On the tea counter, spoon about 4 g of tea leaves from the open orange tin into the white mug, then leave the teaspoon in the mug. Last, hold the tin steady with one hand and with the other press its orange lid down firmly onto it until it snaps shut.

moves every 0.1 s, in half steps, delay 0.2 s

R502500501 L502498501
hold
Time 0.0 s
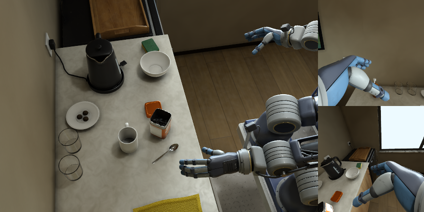C557 R587700451420559487495514599081t513490603i518589604m503590605r489590602e695693393 L525691335429554544569542559081t513510603i518411604m503411605r489410602e654652331

Li501500500r500509501
Lm501500500r500536496
Li502500500m502500500r502554473
Lr502546457
Lr503524461
hold
Lr500501493
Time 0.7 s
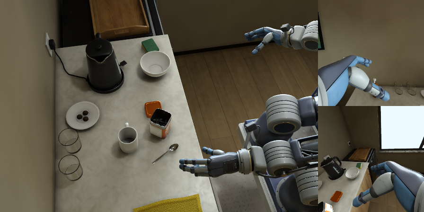C557 R587700451420559487495514599081t513490603i518589604m503590605r489590602e695693393 L525690335429554544569542559081t513510603i519411604m505411605r491462580e654652331

Lr500500496
Rm500499500 Lr500499496
Ri498500500m500484499r500491501 Lr500499497
Ri496500500m500463488r500464495
Ri496500500m501452468r502446473
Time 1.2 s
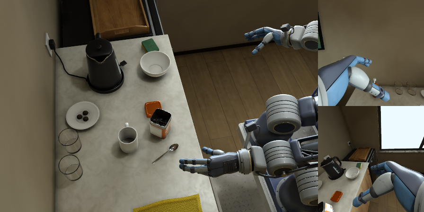C557 R587700451420559487495514599081t513490603i518589604m503589605r489590602e695693393 L525690335429554544569542559081t513511603i520411604m505411605r492467557e654652331

Ri497500500m502462463r502455456
Rm502482471r502477459
hold
Rm500498494r500500493
Rt500501500i500499500m500500496r500500497
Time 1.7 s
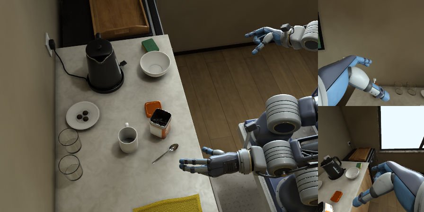C557 R587700451420559487495514599061t513490603i513589604m505537570r491534564e695693393 L525690335429554544569542559081t513511603i520411604m505411605r492466556e654652331

R493490497502500494500t500508501i499491500
R480476496507502488500t500512496i499488495
R462458494512504479500t500515490i500485488
R449446488517504472500t500513487i500488487
R436442483521502469500t500511489i501490491
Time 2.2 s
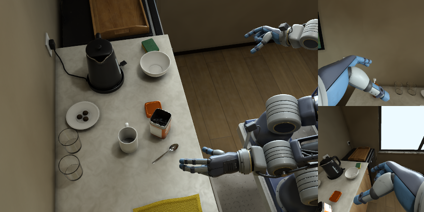C557 R585698451423563489496512599050t513496604i512580604m505537563r491533556e693689393 L525690335429554544569542559081t513511603i520411604m505411605r492466556e654652331

R428444480521500469500t501511494i501490497e413416502
R421456477521500469500t501511498i501490500e410424505
R414470473521498469500t500505499i500495500
R409492469521494469500t500502500i500496500
R405512463521492469500i500498500
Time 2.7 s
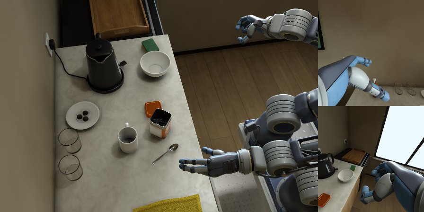C557 R568685447443582503499495600022t514515591i514562592m505537563r491533556e672666392 L525690335429554544569542559081t513511603i520411604m505411605r492466556e654652331

R407532459520490471500
R408542455518488475500t500503500
R415548454515488478500t500502499i500497499
R420554451512486481500t500507498i501492497m500500498r500500498
R425560449509484482500t500502499i500497499m500500499r500500499
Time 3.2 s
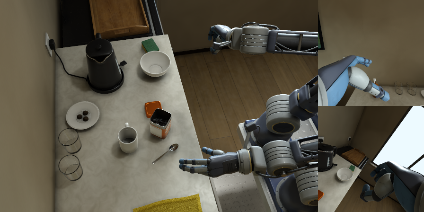C557 R543690437466593516488479597017t514518591i514558592m505537563r491533556e645653393 L525690335429554544569542559081t513511603i520411604m505411605r492466556e654652331

R431564447507484483500t501501501i500502501r501500500
R437566443506484485500m500500501r500500501
R442568441504484484500
R448572441501484486500
R455576439498484488500
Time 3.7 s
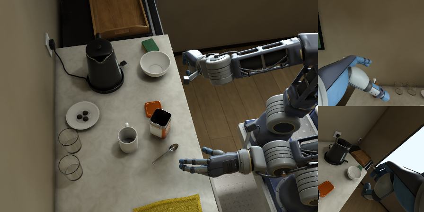C557 R524706423480596521471474592013t514521590i514556591m505537562r492533555e622649396 L525690335429554544569542559081t513511603i520411604m505411605r492466556e654652331

R463580440497486490500
R469584443497486490500
R474588445495488491500
R479590444494488493500
R483590446492488493500
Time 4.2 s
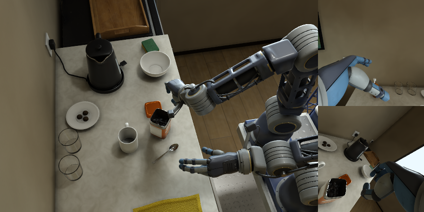C557 R512728408489598518456479587013t515521591i514558592m505537562r491533555e601650397 L525691335429555544569542559081t513511603i520411604m505411605r492466556e654652331

R485590445492488493500
R489590442491490494500
R493590441490490494500
R496590445490490494500
R496592449490492494500
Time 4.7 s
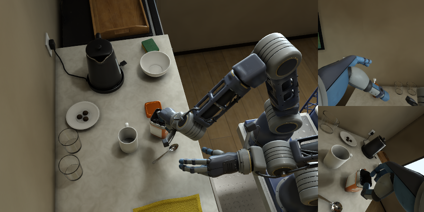C557 R507752392494599511446487583013t515521591i514558592m505537562r491533555e582656394 L525691335429555544569542559081t513511603i520411604m505411605r492466556e654652331

R498592461493494497500
R499586474494496498500
R501574487
R501560498
R502538501
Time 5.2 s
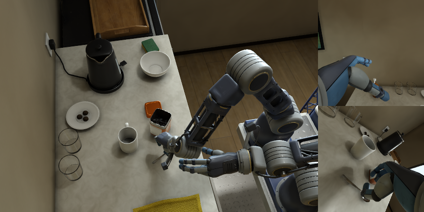C557 R506777380498600503440496580013t515521591i514558592m505537562r491533555e564667388 L525690335429554544569542559081t513511603i520411604m505411605r492466556e654652331

R502514501
hold
hold
hold
hold
hold
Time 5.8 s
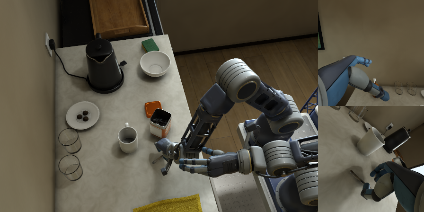C557 R506786380498600503440497580013t515521591i514558592m505537562r491533555e559672386 L525690335429554544569542559081t513511603i520411604m505411605r492466556e654652331

hold
hold
hold
R504496501
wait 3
R502500501
R502502501
R500506500
R500508500
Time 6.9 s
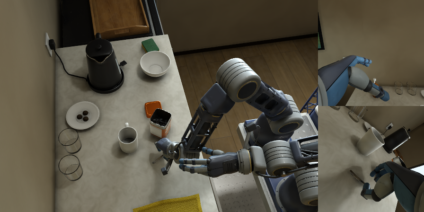C557 R506786380498600503440497580013t515521591i514558592m505537562r491533555e559671386 L525690335429554544569542559081t513511603i520411604m505411605r492466556e654652331

R500508500500498500500
R501508498
R501510498
R500510500
R500508500
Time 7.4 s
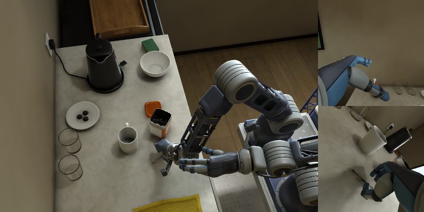C557 R505788379498600503440497580013t515521591i514558592m505537562r491533555e557673386 L525690335429554544569542559081t513511603i520411604m505411605r492466556e654652331

R500508500
R502508501
R502508501
R503508499
R501510498
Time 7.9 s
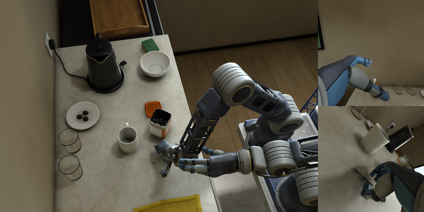C557 R505791380498600503440497580013t515521591i514558592m505537562r491533555e555675385 L525690335429554544569542559081t513511603i520411604m505411605r492466556e654652331

R500508500
R502508501
R502508501e491508505
R502510501
R502510501
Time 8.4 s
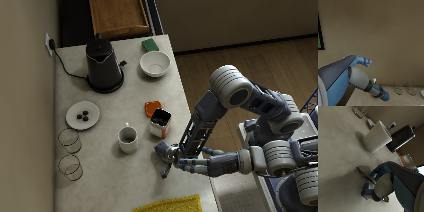C557 R505794379498600503440497580013t515521591i514558592m505537562r491533555e554676384 L525690335429554544569542559081t513511603i520411604m505411605r492466556e654652331

R502508501
R502508501
R502498501
Rt500499500
hold
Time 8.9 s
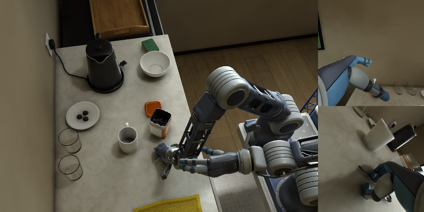C557 R505796379498600503440497580013t514521590i514558591m505537562r491533555e552678384 L525690335429554544569542559081t513511603i520411604m505411605r492466556e654652331

hold
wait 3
R500498504
R499496508i499500499
hold
hold
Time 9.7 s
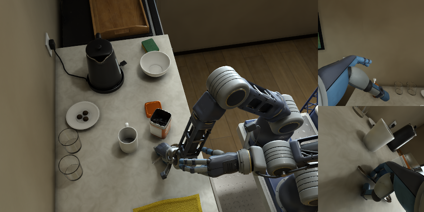C557 R505795380498600503440497580014t514520590i514558592m505537562r491533555e552678385 L525690335429554544569542559081t513511603i520411604m505411605r492466556e654652331

Ri500500501
hold
Rt500505500i500496500
Ri501495500
Ri501495500
Ri501495500
Rt500502500i500495500
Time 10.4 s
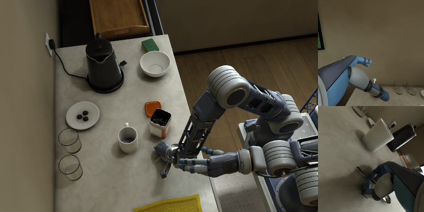C557 R505795380498600503440497580009t514524590i515554592m505537562r491533555e552678385 L525690335429554544569542559081t513511603i520411604m505411605r492466556e654652331

Ri500495500
Rt500497500i501495500
Ri501495500
Ri501495499
Rt500501500i500499499
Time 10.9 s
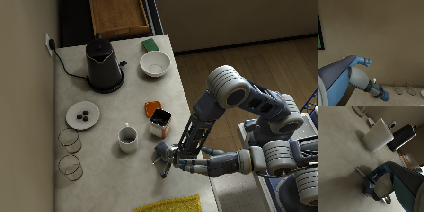C557 R505795380498600503440497580004t514525590i516547592m505537562r491533555e552678385 L525690335429554544569542559081t513511603i520411604m505411605r492466556e654652331

Rt500504499i500498498m500500499r500500499
Rt500504500i500498500m500499500r501500500
Rt500505500m500500501
Rt500500501i500501501m500500501r500500501
R502500501t500502499i500499499m500500499r499500500
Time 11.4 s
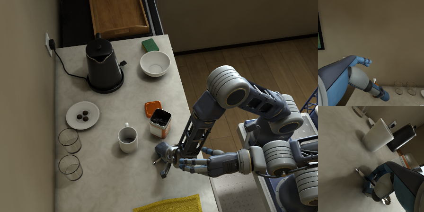C557 R505795380498600503440497580001t514526590i516544591m505536562r492533555e552678385 L525690335429554544569542559081t513511603i520411604m505411605r492466556e654652331

R502502501t501504498i501496497m500500497r500500498
R502502501t501505498
R502502501t501506498i501494497m500500497r500500497
R502502501m500500497
Rr500500498
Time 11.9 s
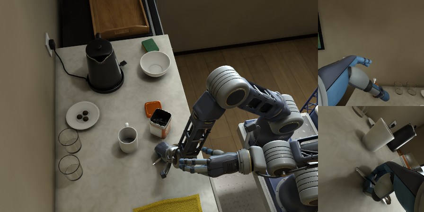C557 R505796380498600503440497580000t515528590i516543591m505536560r492534554e552678385 L525690335429554544569542559081t513511603i520411604m505411605r492466556e654652331

Ri501495498m500500497r500500498
Rr500500498
R502502501
Rm500500498r500500498
hold
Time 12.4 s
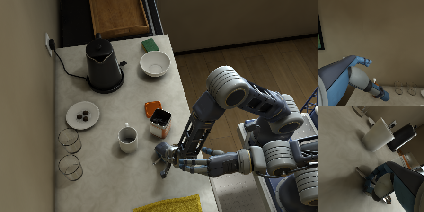C557 R505796380498600503440497580000t515528590i516543591m505537556r492534551e552678385 L525690335429554544569542559081t513511603i520411604m505411605r492466556e654652331

hold
Rm500501498r500501498
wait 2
R502494501
R502488501r500501499
R503482499
R503476499t500506498i501494496
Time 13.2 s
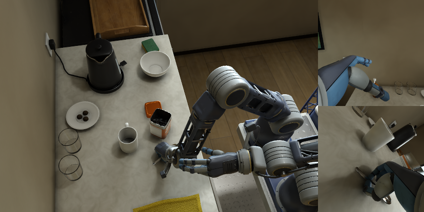C557 R505795380498600503440497580000t515528590i516543591m506538553r492535547e552678385 L525691335429555544569542559081t513511603i520411604m505411605r492466556e654652331

R502470501499500502500
R501464503t501507498i501495498r500501500
R502456501
R502454501
R502456501
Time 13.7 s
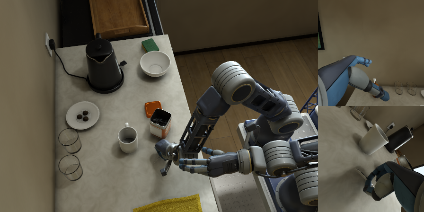C557 R505789380497600502440496580000t515529590i516541590m506538553r492536547e556674386 L525690335429554544569542559081t513511603i520411604m505411605r492466556e654652331

R502460501
R503468499t500506497i501496497
R503478499
R502488501
hold
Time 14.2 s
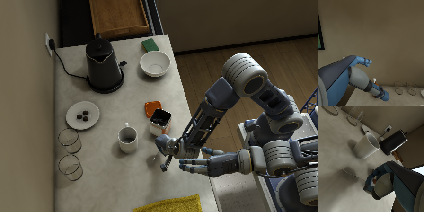C557 R505779380497600502440497580000t515532590i516540591m506537553r492536547e563668388 L525690335429554544569542559081t513511603i520411604m505411605r492466556e654652331

Rt501506498
R502498501
Rt501505498i501497498m500501499
Rt500502499i500499499m500500501r500500501
Rt500501499i500500499m500500502r500499502
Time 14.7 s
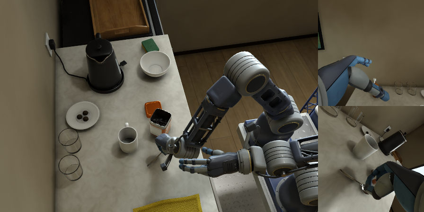C557 R505777380497600502440497580000t515532590i516541591m506537553r492536547e564667388 L525690335429554544569542559081t513511603i520411604m505411605r492466556e654652331

R496502499500496500500t500499500i500501500m500499503r500499503
R489508496500490500500t500494501i499508501m500499505r500499504
R485518494500488500500t500490502i498515501m500500505r500499505
R483530493500488500500t500489500i498515500m500500505r500499505
R486536492500490500500i498510500m500500505r500499504
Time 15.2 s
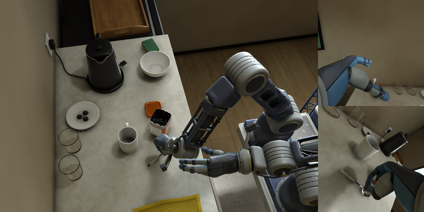C557 R503778380498600502437497578000t515531590i517543591m506537556r492535550e563668388 L525690335429554544569542559081t513511603i520411604m505411605r492466556e654652331

R490534494500492500500t500497499r500499503
R493528495
R494522498500496500500
R496514499
hold
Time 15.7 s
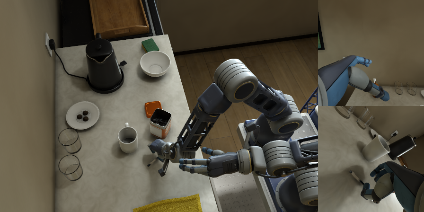C557 R500787378498600502431497572014t515521590i514558592m506537562r492534555e557673387 L525690335429555544569542559081t513511603i520411604m505411605r492466556e654652331

hold
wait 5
R502502501
R502504501
R502508501
R502508501
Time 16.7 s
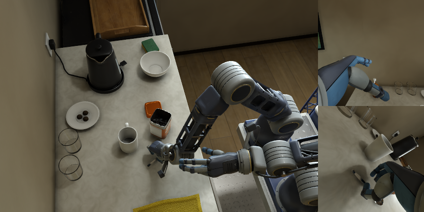C557 R499789378498600502430497571013t514521590i514558592m506537562r492534556e555675386 L525690335429554544569542559081t513511603i520411604m505411605r492466556e654652331

R502510501
R502510501
R502510501
R503510499
R503510499
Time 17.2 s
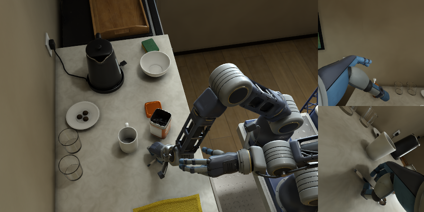C557 R499792378498600502430497572013t514521590i514558592m506537562r492534556e554676386 L525690335429554544569542559081t513511603i520411604m505411605r492466556e654652331

R502508501
R502508501
R502510501
R502510501
R502510501
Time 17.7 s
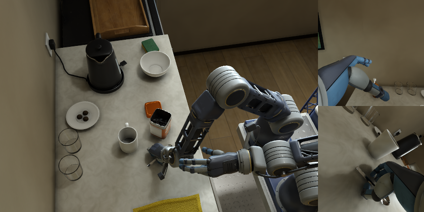C557 R499795378498600502430497572013t514521590i514558592m506537562r492534556e552678385 L525690335429554544569542559081t513511603i520411604m505411605r492466556e654652331

R502498501
hold
hold
hold
hold
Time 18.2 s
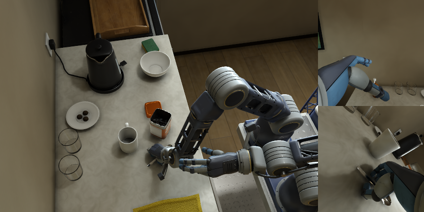C557 R499796378498600502430497572013t514521590i514558592m506537562r492534556e552679385 L525691335429555544569542559081t513511603i520411604m505411605r492466556e654652331

hold
Rt500505500i501495500
hold
R503500499i501495500
Ri500495500
R502502501i500495500
Ri500495500
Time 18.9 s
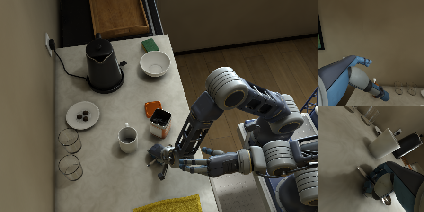C557 R499796378498600502430497571007t514526590i515553591m506537562r492534556e552679384 L525690335429554544569542559081t513511603i520411604m505411605r492466556e654652331

R502500501t500496500i501495500
R502500501500502500500i501496500
Ri501496501
Ri500496501
Rt500499501i500500501
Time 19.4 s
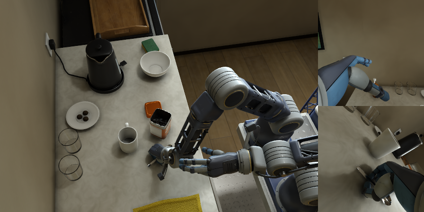C557 R499796378498600502431497572005t514524590i516546591m506537562r492534556e552679384 L525691335429554544569542559081t513511603i520411604m505411605r492466556e654652331

Rt500503500i500499499m500500499r500500499
Rt501506499i501497498m500500497r500500497
Rt501506498i501496497
Rt501505498i501496498m500500497
Rt500505499i500496498m500500497r500500498
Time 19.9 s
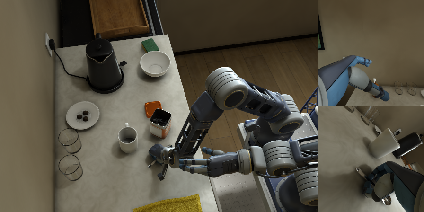C557 R499796378498600502431497572002t515526590i517543591m506537561r492534554e552679384 L525691335429554544569542559081t513511603i520411604m505411605r492466556e654652331

Ri500496499r500500498
Rt500504499i500496499m500500497r500500498
Rt500504499r500500498
R502496501t501505499i501496498m500500497r500500498
R502492501i501496498r500500498
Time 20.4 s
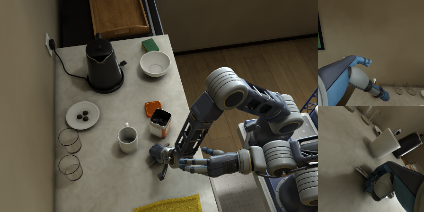C557 R499796378498600502431497572000t515529589i517540590m506537557r492534551e551679384 L525690335429554544569542559081t513511603i520411604m505411605r492466556e654652331

R502488501501498503500t501505499i501495498m500500498r500501498
R503484499m500501498
R503482499500500500500t500506498
R502478501
R500476500i501495497r500501499
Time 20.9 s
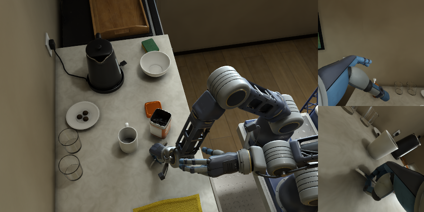C557 R499794378497600503430496571000t515530590i516540591m506537553r492534548e553678384 L525690335429554544569542559081t513511603i520411604m505411605r492466556e654652331

R502478501
R502480501
hold
hold
hold
